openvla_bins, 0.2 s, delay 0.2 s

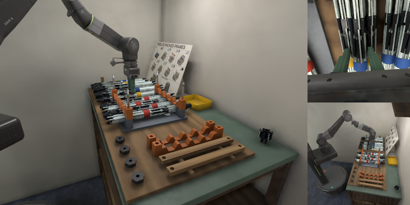R -120 -71 927, -1 93 37, -41 -34 85, 37. Base. Camera 343, 1 -93 -37

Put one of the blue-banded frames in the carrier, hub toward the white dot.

128 128 128 128 128 128 1 128 128 128
